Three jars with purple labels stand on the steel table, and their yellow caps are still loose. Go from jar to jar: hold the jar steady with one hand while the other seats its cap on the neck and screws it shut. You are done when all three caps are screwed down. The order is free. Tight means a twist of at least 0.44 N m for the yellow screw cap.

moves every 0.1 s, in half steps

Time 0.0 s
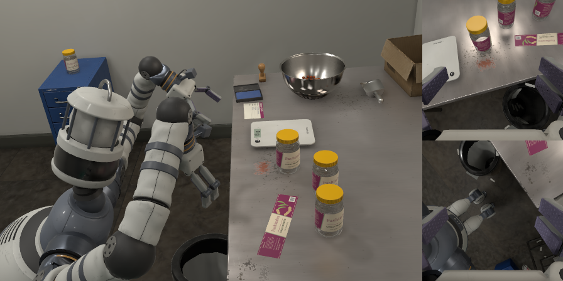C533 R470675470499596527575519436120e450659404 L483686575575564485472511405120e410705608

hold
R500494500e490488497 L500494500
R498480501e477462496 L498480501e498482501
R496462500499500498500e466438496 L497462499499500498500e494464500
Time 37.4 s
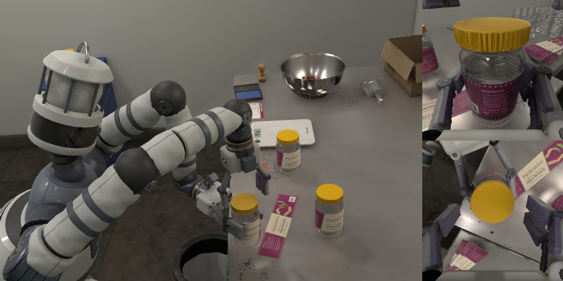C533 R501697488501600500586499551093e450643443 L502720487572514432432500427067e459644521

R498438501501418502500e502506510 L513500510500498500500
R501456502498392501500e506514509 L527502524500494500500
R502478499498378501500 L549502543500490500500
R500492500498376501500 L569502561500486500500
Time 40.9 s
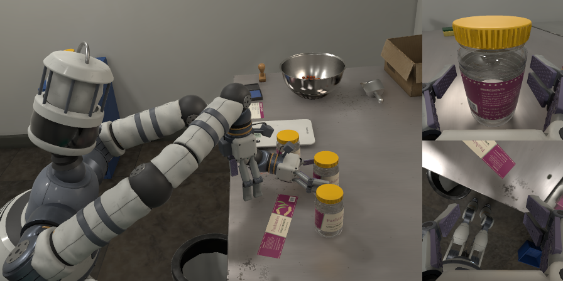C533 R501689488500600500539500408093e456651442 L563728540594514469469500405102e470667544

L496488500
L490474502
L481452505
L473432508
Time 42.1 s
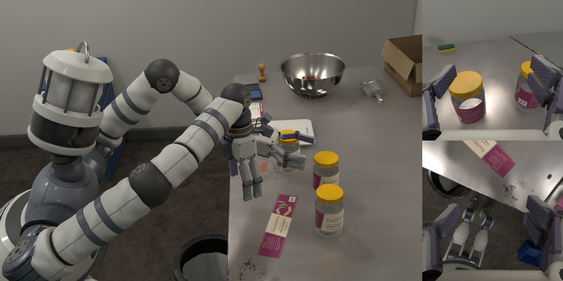C533 R501689488500600500539500408093e456651442 L545699530592514463463500407102e455637539

L463548422500512500500e515516466
L470572430500516500500e533542474
L485588439500520500500e545562489
L496586448498524501500e546570497
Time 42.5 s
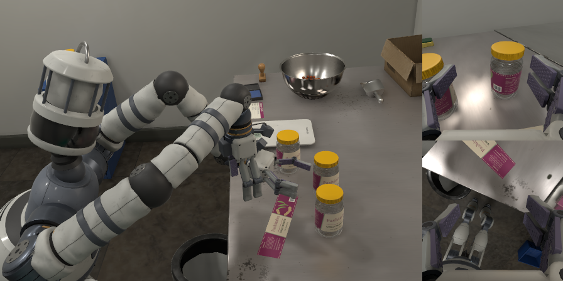C533 R501689488501600500539500408093e456651442 L540713516587514453453500412102e460643533

L502566461500520500500
L500546472500514500500
L499522486500508500500
L500508496
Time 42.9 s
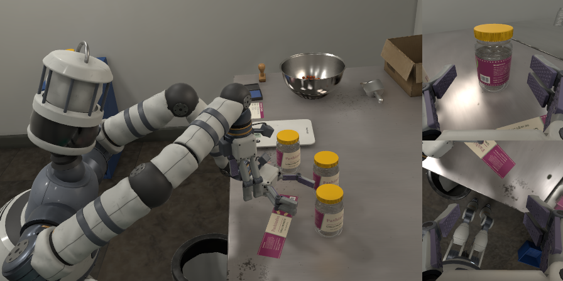C533 R501689488501600500539500408093e456651442 L541721511583514446445500416102e465652533

hold
hold
hold
L507502495
L517506489
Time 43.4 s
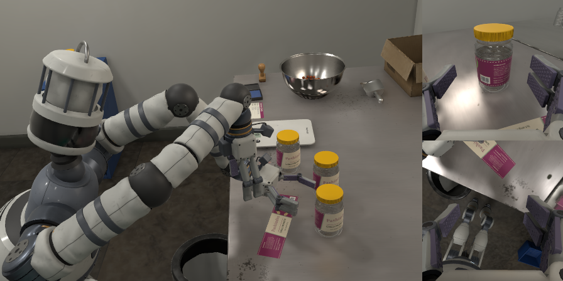C533 R501689488500600500539500408093e456651442 L541721511583514446445500416102e465652533

L532512479
L547516471
L553518464
L553520464500500500492
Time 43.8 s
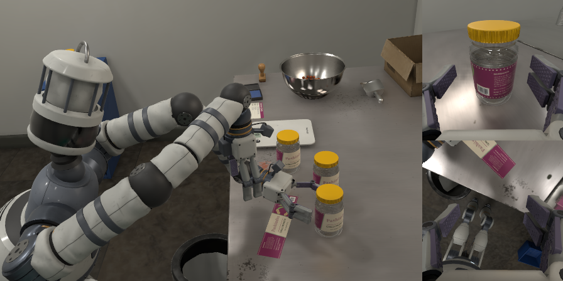C533 R501689488501600500539500408093e456651442 L549724506583514445445500417102e467658531

L548518468
L539514474500498500488
L526508483
L515506490
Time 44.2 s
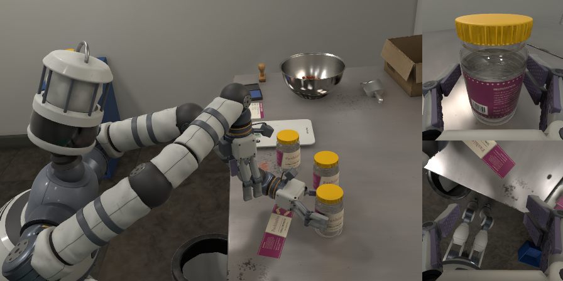C533 R501689488501600500539500408093e456651442 L558727500583514446445500416090e469665529

hold
hold
hold
L500500500500500500468
hold
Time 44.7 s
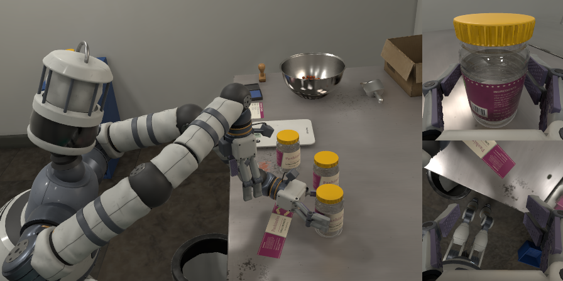C533 R501689488500600500539500408093e456651442 L558728500583514446445500416090e470666529

hold
hold
hold
hold
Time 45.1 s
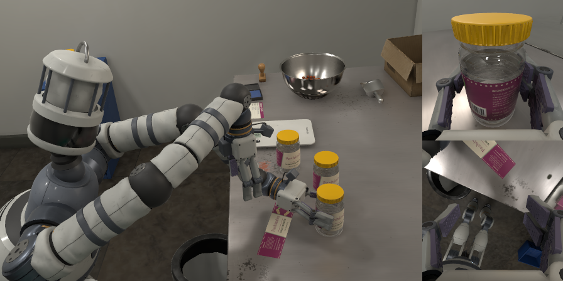C533 R501689488500600500539500408093e456651442 L558728500583514446445500416067e470666529

hold
hold
R502500495 L500494500e498496490
R507500484 L499486498e496488489
R513500469 L493476494
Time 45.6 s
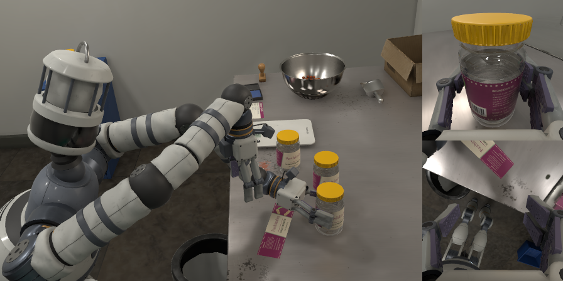C533 R502689487500600500539500408093e456651441 L558726500583514446446500416067e469665528

R519500456 L484470487500502500500
R522498446 L464470473500506500500
R523500439 L445476459500508500500
R524500441 L427486447500508500500
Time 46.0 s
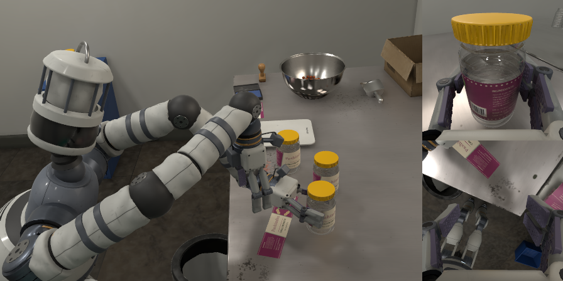C533 R506689476500600500539500408093e457651434 L550721494581514444443500418067e466657525

R522500446 L415494437500510500500
R515500462 L406498432500512500500e482468488
R510500477 L406498430500512500500e486472501
R504500490 L406496432499512498500e488478503
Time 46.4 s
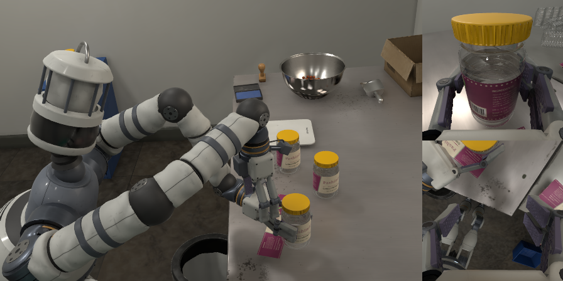C533 R509689469500600500539500408093e458651429 L531720481578514439438500421067e462650522

L406498432499514498500e488482492
L412498436500514500500e490484497
L421498443498510501500e494492496
L442498456498508501500e497496497
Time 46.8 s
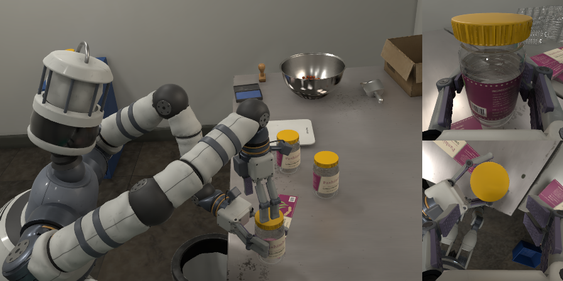C533 R509689469500600500539500408093e458651429 L516720471574514434434500425067e460646521

L462498470e501502502
R502500499 L481498486e503504507
L492500497500502500500
hold
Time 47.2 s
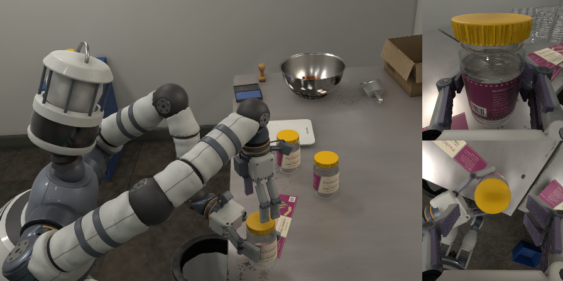C533 R509689469500600500539500408093e458651429 L511720467572514432432500427067e460646521

hold
R500510500
R500520500501500502497
R501536497
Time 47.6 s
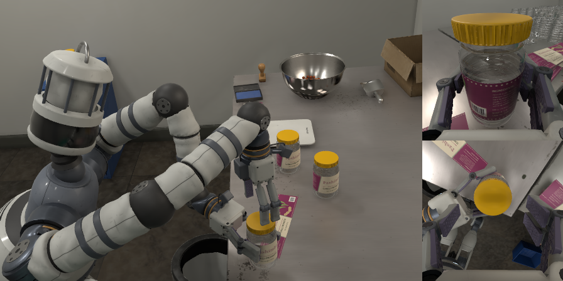C533 R509691469500600500539500408093e458652428 L511719467572514432432500427067e460646521

R503548497500500500493
R503552497e512524476
R502546499e512526480
R500534500
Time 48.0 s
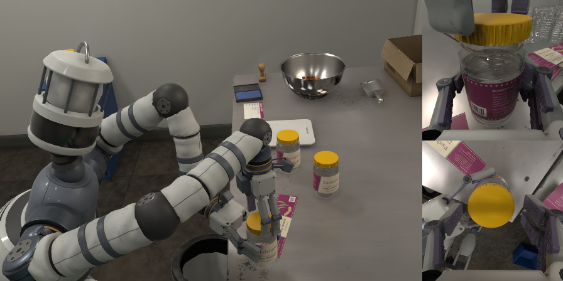C533 R510701468500600500539500408086e460656424 L511720467572514432432500427067e460646521

R500522500500500500472
R500510500
hold
hold
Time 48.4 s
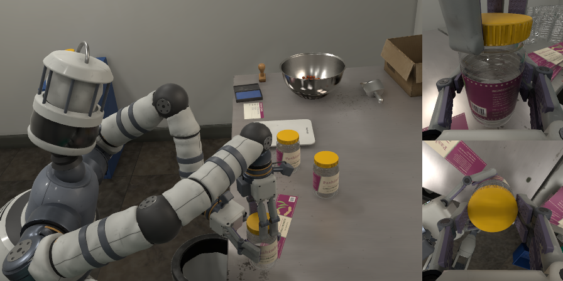C533 R510703468500600500539500408066e461657423 L511720467572514432432500427067e460646521

R501502497500504500500
R499504498500526500492
R501504497498556501500
R501504497498588501500
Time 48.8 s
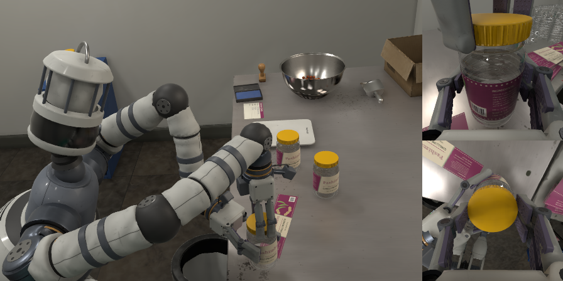C533 R510703468500600500523500403066e461657423 L511720467572515432431500427067e460646521

R501504497498610501500
R499504498498620501500e498496501
R499504498498622501500
R501504497498624501500 L501498502
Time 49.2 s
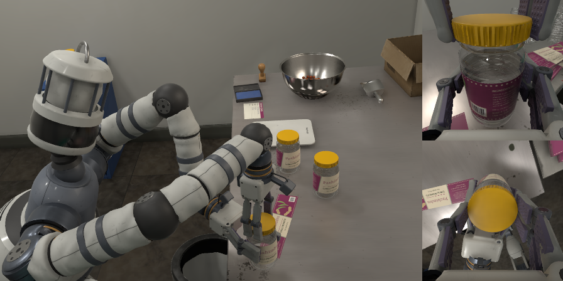C533 R510703468500600500439500421066e460655423 L511720467572515432431500427067e460646521

R501504497498622501500
R499504498498622501500e496494501
R499504498498620501500
R501504497498622501500
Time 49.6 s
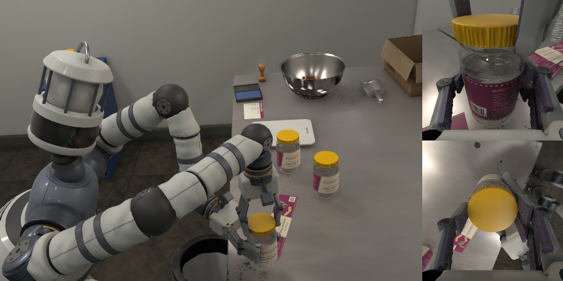C533 R510703468500600500402500481066e459653424 L511720467572515432431500427067e460646521

R501502497498624501500
R499504498497624499500
R499504498497622499500e494490502
R499504498500620500500
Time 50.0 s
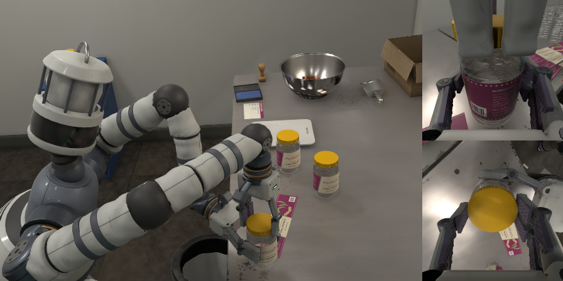C533 R510703468500600500427500568066e458650425 L511720467572514432431500427067e460646521

R501504497500622500500
R501504497498624501500
R500504500498622501500
R499504498498618501500e494490507
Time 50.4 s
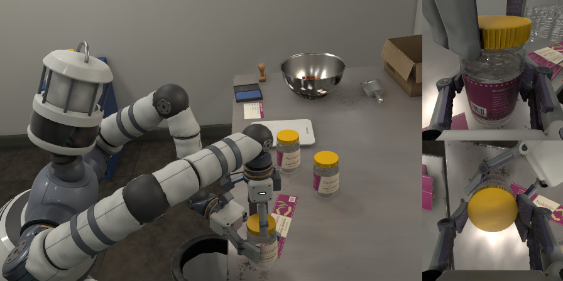C533 R510704468499600501502499600066e456648427 L511720467572514432432500427067e460646521

R499504498497614499500
R499504498497606499500
R499504498498596501500
R499504498498584501500
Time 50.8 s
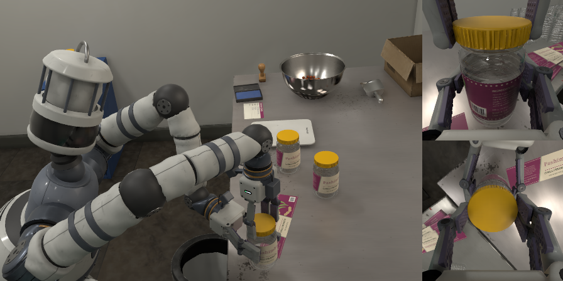C533 R510704468500600500560500580066e455645429 L511720467572514432431500427067e460646521

R499502498498572501500e496496506
R500504500498558501500
R500504500498550501500
R499504498498538501500
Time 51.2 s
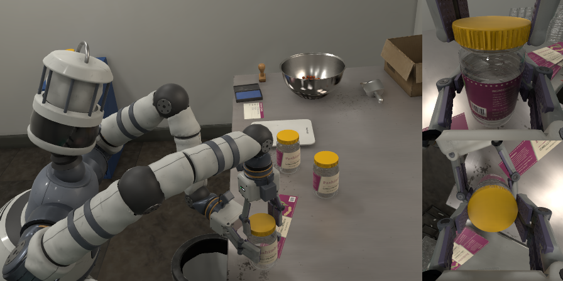C533 R510704468500600500589500546066e454645430 L511720467571514431431500428067e460646522

R499502498497530499500
R499504498500522500500
R500504500500516500500
hold
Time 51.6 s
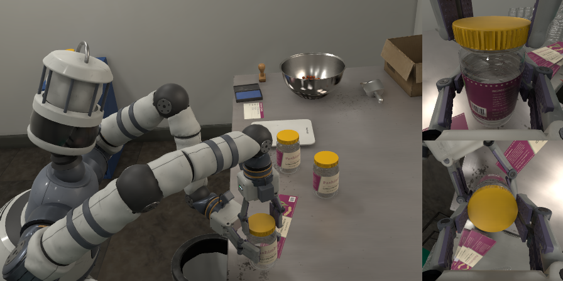C533 R510704468500600501593500537066e454644430 L511720467571514431430500429067e460646522

hold
hold
R501504497498506501527
hold
hold
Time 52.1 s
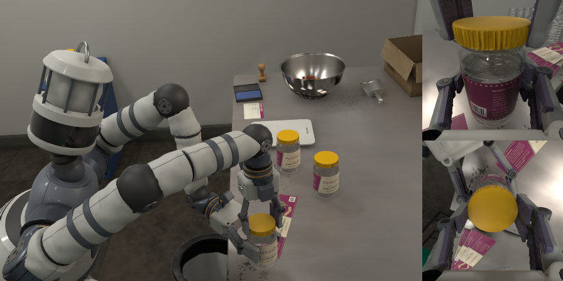C533 R510704468500600500593500537066e454644431 L511720467571514431430500429067e460646522

hold
hold
hold
R500496500
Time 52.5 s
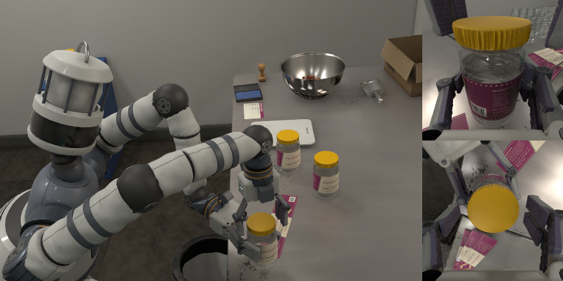C533 R510704468500600500594501535093e454644431 L511719467572514432432500427067e460646521

R500484500
R500468500
R499446503
R499434503 L503500501
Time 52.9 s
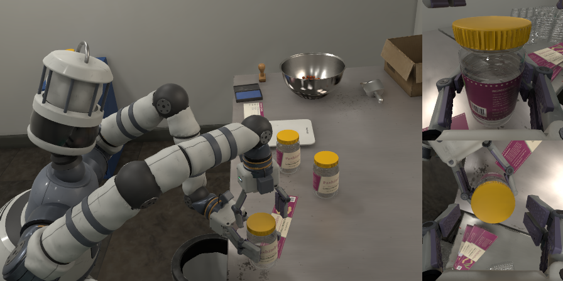C533 R510696468500600500594500534093e453643432 L511720467572514432432500427067e460646521

R500440500 L513500510
R499454498 L528500521500498500500
R493474494501500497500 L553502537500494500500
R486486486502500495500 L577504553500490500500
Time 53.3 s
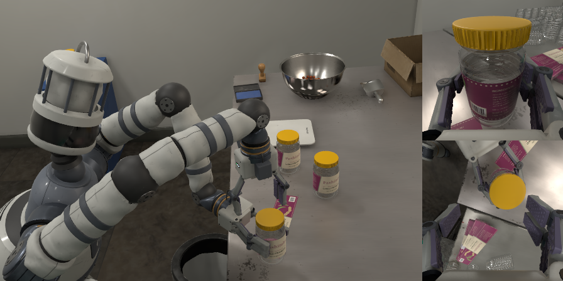C533 R509688467501600500594499534093e451641434 L519720472574514434433500425067e461647524

R472490472504502490500e466452432 L592504565500490500500
R457488463505502485500e452444411 L596502569500490500500
R446482455508500482500e440446392 L600502572500488500500
R440480451509500479500e439464384 L598502573501486502500
